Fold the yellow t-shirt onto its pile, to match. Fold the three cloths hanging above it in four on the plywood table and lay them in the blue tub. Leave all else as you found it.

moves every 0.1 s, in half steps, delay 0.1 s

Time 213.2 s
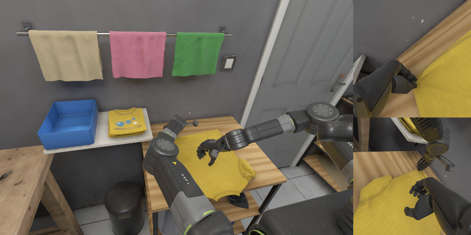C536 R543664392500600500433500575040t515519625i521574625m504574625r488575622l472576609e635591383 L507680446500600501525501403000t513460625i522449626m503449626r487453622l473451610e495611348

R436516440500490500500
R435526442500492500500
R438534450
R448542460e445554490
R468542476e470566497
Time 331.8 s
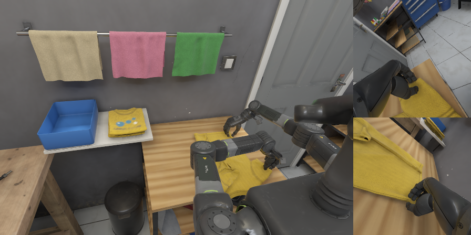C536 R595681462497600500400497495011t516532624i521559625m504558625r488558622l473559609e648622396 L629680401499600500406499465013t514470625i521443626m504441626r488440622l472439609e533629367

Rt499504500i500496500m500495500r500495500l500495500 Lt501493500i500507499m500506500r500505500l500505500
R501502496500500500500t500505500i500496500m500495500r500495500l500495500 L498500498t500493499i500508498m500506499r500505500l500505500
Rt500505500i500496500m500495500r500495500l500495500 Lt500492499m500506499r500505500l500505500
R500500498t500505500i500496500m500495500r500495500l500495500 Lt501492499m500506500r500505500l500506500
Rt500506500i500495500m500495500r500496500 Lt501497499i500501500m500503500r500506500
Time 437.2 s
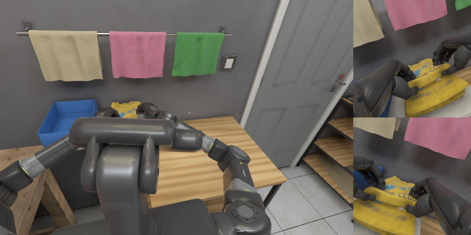C536 R463635434446576535479447582023t515527625i521566625m504564625r488564622l472566609e564634367 L438635423524579557521553418019t516471625i521439626m504436625r488435622l473434609e379627319

Rt500506500i500496501m500494500r500494500l500495500 L500500498t499494500i500507500m500505500r500505500l500505500
Rt500506500i500495500m500494500r500494500l500495500 Lt500494499i500508499m500505500r500505500l500505500
Rt499506499i500493499m500494499r500494499l500495500 L500500498t500493499i500508498m500506499r500505500l500505500
R500502498t499507499i500493499m500493499r500493499l500495500 Lt500492499i500508498m500506499r500505500l500505500
Rt499507499i500494500m500493499r500494499l501495500 Lt500497499i499503499m500506499r500506500l500505500
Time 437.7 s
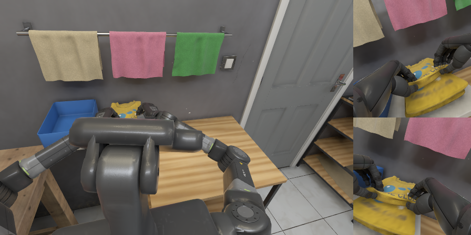C536 R463635434446576535479447582010t516534625i521560626m504557626r487556622l472558609e564634367 L438635423524579557521553418007t515466625i522446626m504443626r488442622l472442609e379627319

Ri500494500m500493499r500494500l501494500 Li499503499m500506500r500506500l500505500
Rt499501499i500493499m500497498r500494500l500494500 Lm500506500r500506499l500506500
Ri499491498 Lm500507499r500506499
Ri499492498 Lt500489497i500506498m500503498l501503500
Rt500510498i499495499m500497499 Lt501477493i499511496m501505496
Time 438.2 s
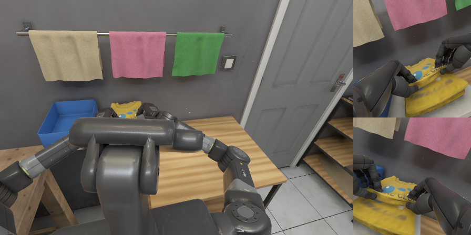C536 R463635434446576535479447582007t515532625i521553626m504554626r486549623l472550609e564634367 L438635423524579557521553418005t515469625i521449626m504449627r487451622l472451609e379627319

Rt502522493i499491496m501494498r501496498 Lt503467487i498517493m501508495
Rt503532487i499486493m501491496r502494497 Lt503465485i498518492m501509495
Rt504534485i498482492m501490495
Ri497482492
Ri496483492 L500500498t504466485
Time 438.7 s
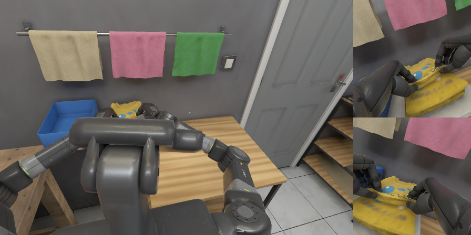C536 R463635434446576535479447582003t517535625i524552626m504554626r487548622l472549609e564634367 L438635423524579557521553418003t515466625i520450625m505448626r487451622l473451609e379627319

Lm500510495
hold
R500502498i501481492
hold
hold
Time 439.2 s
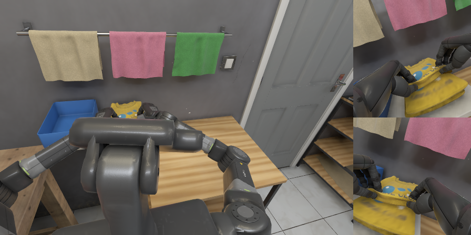C536 R463635434446576535479447582002t516536625i521553626m504553626r488548622l472549609e564634367 L438635423524579557521553418003t515466625i520450626m504448626r487451622l473451609e379627319

R501498496 L500498498
R501494492m501490495 L501494494
R502492486 L502492490
R504492480i495483492m500490495 L502492488
R504494476 L502492486
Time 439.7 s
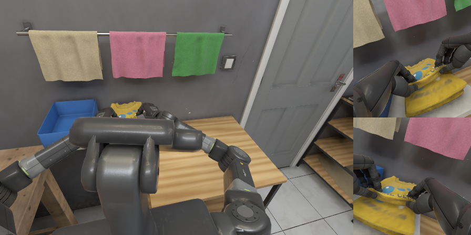C536 R463634432446576535479447582002t517536625i524552626m505553626r488546622l472549609e565634366 L438634422524579557521553418003t515466625i520450625m504448626r487452622l473451609e378627319

R506496477 L503494484
R506498477i496482492 L505498483
R506498479 L505498485
R506498479 L503498484
R506498479 L502500486
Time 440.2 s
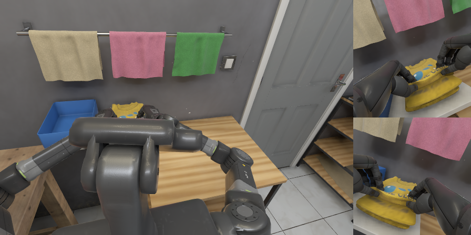C536 R465634426446576535479447582002t516536625i522553626m503553626r488546621l472549609e567636365 L439634418524579557521553418003t514466625i520450625m504448626r487452622l473451609e377628317

R506500481 L502500488
R505500485 L502498490
hold
hold
hold
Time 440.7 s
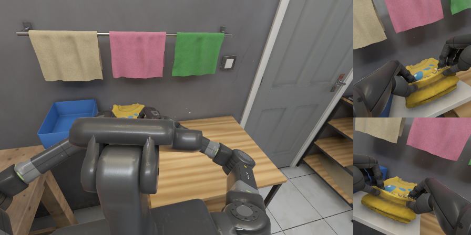C536 R465634424446576535479447582002t516536625i522553626m503553626r488546621l472549609e569636364 L439634417524579557521553418003t514466625i520450625m504448626r487452622l473451609e377628316

Rt502530487i497483493m501492496r500499499l500501500 Lt504468486i500517492m501508495r500500499l499498500
Rt500515494i498496497m501502499r499507500l497509501 Lt502483493i501504497m500498498r499492501l498492501
Rt500494499i501512500m501510500r499523501l499521501 Lt501505499i502487501m500487500r499479501l498480501
Rt500483500i503517500m501515500r499528502l500523500 Lt500516500i501479500m500483500r500477500l500475500
Rt499480500i501516499m500519499r501518500 Lt500519500i500480499m501486499r501482499l501483499
Ri500513499m500513500r501509499l501508499 Lt500513501i500486499m500488500l502491499
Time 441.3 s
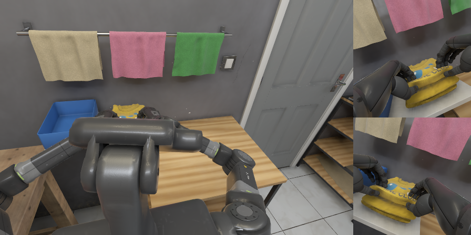C536 R465634424446576535479447582024t516527624i521567626m504565625r487570623l471571610e569636364 L439634417524579557521553418025t515474624i521433626m504434625r487431622l471429610e377628316

Rt500495500i500506499r501503499l501504499 Lt500504500i500495499m500494500l501496499
Ri500502500m500501500 Li500499500
Rt500501500 Li500501500
Rt500501500 Lt500499500
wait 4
R500496498 L501496496
R501494496 L501494496
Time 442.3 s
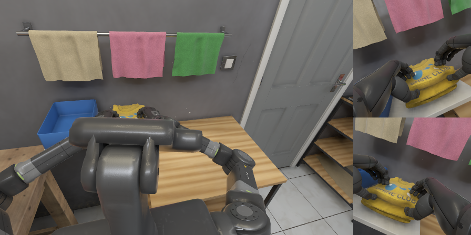C536 R465634424446576535479447582040t515519624i521574625m504575625r488574622l472576609e569636364 L439634417524579557521553418040t515481624i521426625m504426625r487425622l472423609e377628316

R501492494 L501492496
R501490494 L503492494
R501490494 L503490492
R501488492 L501486492
R504484491 L502482490
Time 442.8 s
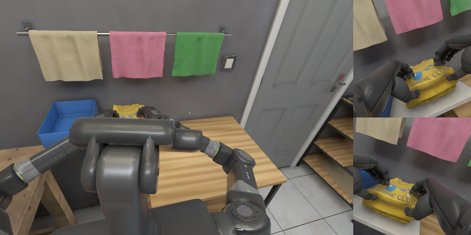C536 R465632423446576535479447582040t515519624i521574625m504575625r488574622l472576609e569636365 L440632416524579557521553418040t515481624i521426625m504426625r487425622l472423609e376627316

R504478489 L502478488
R502472486e503482505 L504474489
R502468488e503478507 L502470488
R504470491 L502470488
L501482492
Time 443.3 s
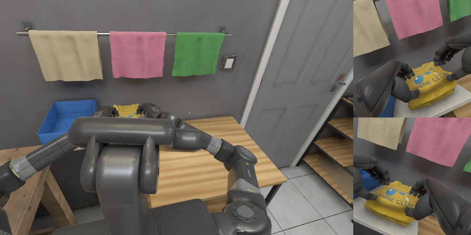C536 R466626420446576535479447582040t515519624i521574625m504575625r488574622l472576609e570632366 L440626413524579557521553418040t515481624i521426625m504426625r487425622l472423609e376624316

R501492496
hold
hold
R498486498499500504500 L489482496501500494500e491488494
R494472497496502509500 L475466493500500488500
R488456498492502513500 L457448490501498482500
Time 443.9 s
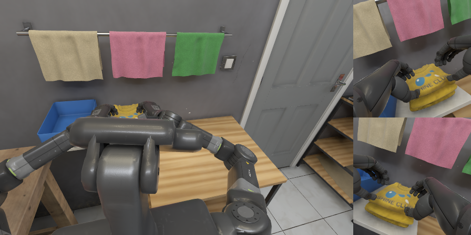C536 R466624420444576535480447583040t515519624i521574625m504575625r488574622l472576609e569631366 L439623413526578557523552418040t515481624i521426625m504426625r487425622l472423609e375623316

R484446497489504516500 L445436488500498478500
R482444497488504520500 L437434489501498474500
R480448498488506520500 L433440490501496474500
R477452502488506522500 L429448489501494474500e471484458
R475456504490506523500 L425450490503494474500
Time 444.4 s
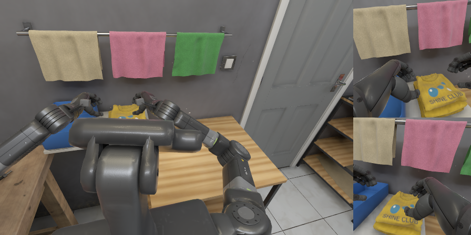C536 R460609420433568529493455589040t515519624i521574625m504575625r488574622l472576609e561629369 L422607410542570558537546419040t515481624i521426625m504426625r487425622l472423609e366618306

R473460505490508523500e464494508 L421452490503494472500
R469462504490510523500 L418456491503494472500
R466466508490510523500 L418460493503492474500
R466466510490510523500 L418462495503490474500
R463468514491510525500 L419464498505490474500
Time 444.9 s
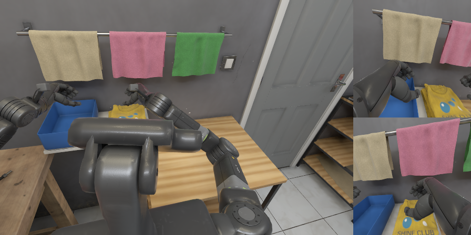C536 R451600422422556529508464593040t515519624i521574625m504575625r488574622l472576609e550628371 L401595409553556563552537423040t515481624i521426625m504426625r487425622l472423609e361616296

R463468514491510525500 L423468500505490472500
R461470515491512525500 L426472503507488473500
R460468519493512525500 L431476508507488475500e496498489
R455470524495514528500 L436480515509486475500
R454472532497514528500 L441480522511486474500
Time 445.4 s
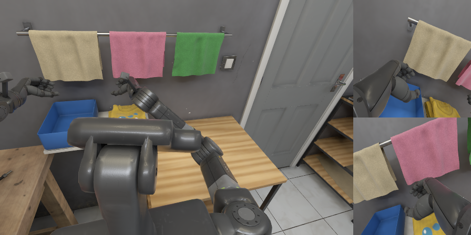C536 R441592427415541533523473593040t515519624i521574625m504575625r488574622l472576609e538628371 L383589410558541570566527430040t515481624i521426625m504426625r487425622l472423609e360616292

R448474539497514528500e429490489 L443484532511486474500
R447474543499514528500e429484487 L447488537511486475500
R455480537500512524500e437482489 L457490533509488481500
R469486527501510518500e459482493 L471492523509490485500
R485490514 L488492512
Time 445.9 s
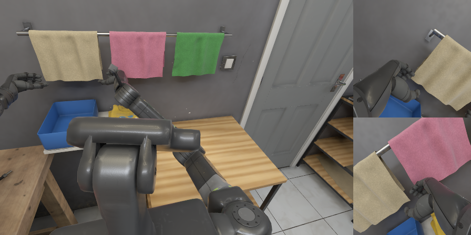C536 R426586438412521543540483590040t515519624i521574625m504575625r488574622l472576609e519624368 L368585420556521580579517441040t515481624i521426625m504426625r487425622l472423609e362618297

hold
hold
hold
hold
hold
R504498499 L504498499
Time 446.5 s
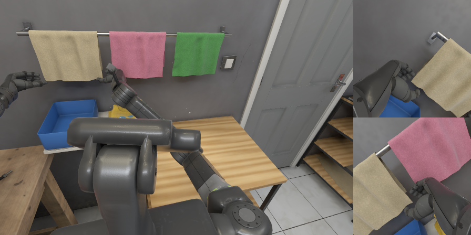C536 R426586439412520544541483590040t515519624i521574625m504575625r488574622l472576609e518624368 L368585420555520581579517442040t515481624i521426625m504426625r487425622l472423609e362618298

hold
hold
hold
R501500504 L503498507
R496502511e497484504 L499500516
R489504518e497472506 L497502528
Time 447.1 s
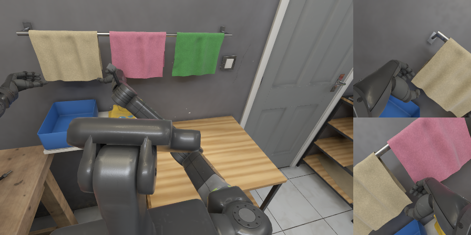C536 R425586440412520543540483590040t515519624i521574625m504575625r488574622l472576609e518623368 L368585422555520581579517441040t515481624i521426625m504426625r487425622l472423609e363618300

R482506521e491466503 L496504532
R473506515e482464499 L509504530
R468502506e474464497 L518500524
R474500499e478472496 L524498514
R483498495e484480497 L521498508
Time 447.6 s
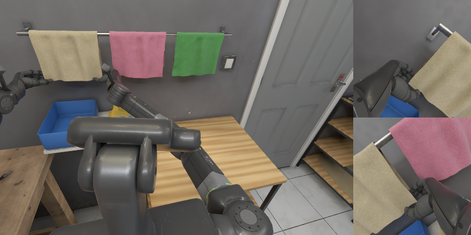C536 R418588444412520543540483590040t515519624i521574625m504575625r488574622l472576609e515615368 L369587429556520581579517441040t515481624i521426625m504426625r487425622l472423609e367618306

Re492488499 L516496503
hold
L505496497
R502498498
hold
hold
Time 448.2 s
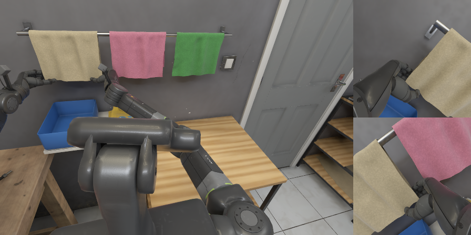C536 R417588443412520543541483590040t515519624i521574625m504575625r488574622l472576609e514613368 L371587430555520581579517442040t515481624i521426625m504426625r487425622l472423609e367618307

Rt500504500i500496500m500496500r500496500l500494500 Lt500495500i500504500m500504500r500505500l500505500
Rt500505500i500495500r500495500 Lm500505500l500506500
Ri500495500m500495500l500494500 Lt500495500i500504500m500505500r500505500l500506500
Rt500504500i500495500m500495500r500495500l500495500 Lt500496500i500504500m500505500r500505500l500505500
Rt500503500i500495500r500495500l500495500 Lt500496500i500504500m500505500r500505500l500505500
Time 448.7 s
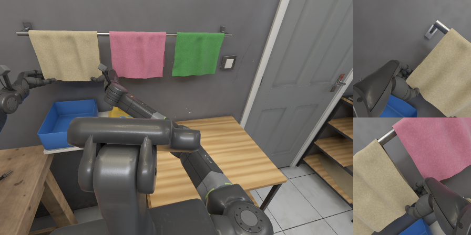C536 R417588443412520543541483590030t515524624i521569625m504569625r488569622l472569609e514613368 L371587430555520581579517442029t515475624i521431625m504432625r487431622l472430609e367618307

Rt500504500i500495500m500495500r500495500l500495500 Lt500496500i500504500m500505500r500505500l501505500
Rt500504500i500495500m500495500r500495500l500495500 Lt500495500i500504500m500505500r500505500l501505500
Rt500504500i500495500m500495500r500495500l500495500 Lt500495500i500504500m500505500r500505500l500505500
Rt500504500i500495500m500495500r500495500l500495500 Lt500495500i500504500m500505500r500505500l500505500
Rt500504500i500495500m500495500r500495500l500495500 Lt500495500i500504500m500505500r500506500l500505500
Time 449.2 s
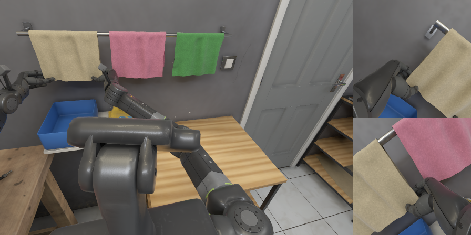C536 R417588443412520543541483590017t515530624i521561625m504562625r488561622l472561609e514613368 L371587430555520581579517442015t515468625i521437625m504440625r487439622l472438609e367618307

Rt500504500i500495500m500495500r500495500l500495500 Lt500495500i500505500m500505500r500506500l500505500
Rt500504500i500495500m500495500r500495500l501495500 Lt500495500i500505500m500505500r500506500l500505500
Rt500504500i500494500m500495500r500495500l501495500 Lt499495500i500505500m500505500r500506500l500505500
Rt500505500i500494500m500495500r500495500l500495500 Lt499495500i500505500m500505500r500506500l500505500
Rt500505500i500494499m500495500r500495500l500495500 Lt500495500i500505500m500505500r500506500l500505500
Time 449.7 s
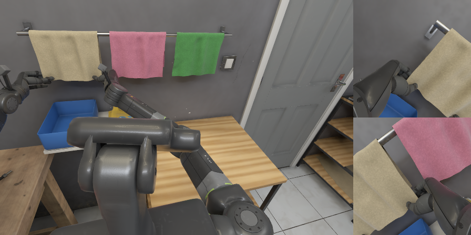C536 R417588443412520543541483590004t516535624i521554626m504555625r488554622l473554609e514613368 L371587430555520581579517442002t515462625i521443625m504447626r487448622l472445609e367618307

Rt499505500i500494498m500495500r500495500l500495500 Lt500494500i500505500m500505500l500505500
Rt499505500m500495500r500495500 Lt500493500i500506500m500505500
Rt500507500m500496500 Li500507499
Rt500508499i500496499 Lt500492497i500505498m500504498
Rt501512496m500497498 Lt501478492i499513495m501508496
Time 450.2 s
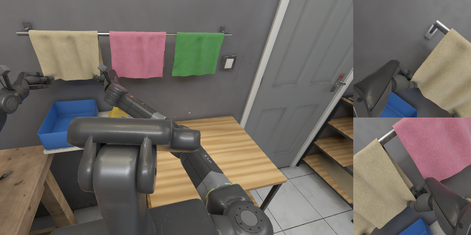C536 R417588443412520543541483590000t515538626i521551626m504549626r488547622l472548609e514613368 L371587430555520581579517442000t515460626i522447626m503450627r487452622l472451609e367618307

Rt503523490i499489495m501493496 Lt503467486i498518492m501510494
Rt504533484i498483492m501490494 Lt503464483i497521491m501511494
Rt504533484i497483492m501490495
Lt505466484m503509495
hold
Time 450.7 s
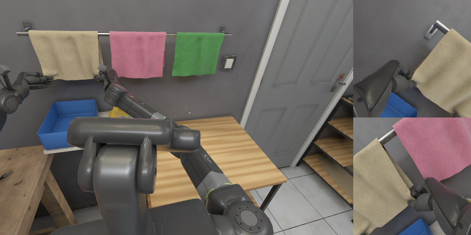C536 R417588443412520543541483590000t515541625i522551626m505548626r488547622l472548609e514613368 L371587430555520581579517442000t515456625i521446627m503454625r487453622l472451609e367618307

Rt504531485
hold
hold
hold
R504496499
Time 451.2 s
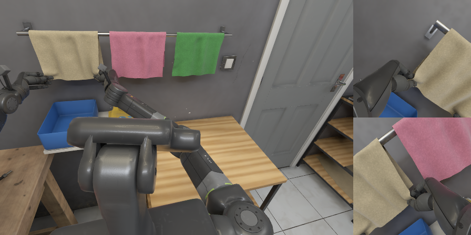C536 R417588443412520543541483590000t515542625i523550626m505548626r488547622l472548609e514613368 L371587430555520581579517442000t515456625i521446627m504453626r487453622l472451609e367618307

hold
hold
hold
hold
R507492485498502500500e508494501 L504494487498500500500
R512488470496502499500e519488508 L507492473496500499500
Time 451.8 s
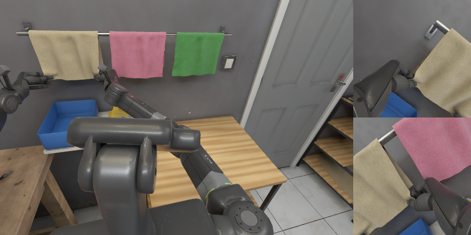C536 R417588443412520544541483590000t515542625i523550626m505548626r488547622l472548609e514613368 L371587430555520581579517441000t515456625i521446627m504453626r487453622l472451609e367618307

R517482450494500499500e525488511 L512486455494500499500
R521480441492500499500e525494509 L516482446492500497500
R522476437492500499500e521496506 L517478440492500499500
R522476437492498499500e519496506 L517478440492500499500
R519472438492498497500 L517474442492500499500
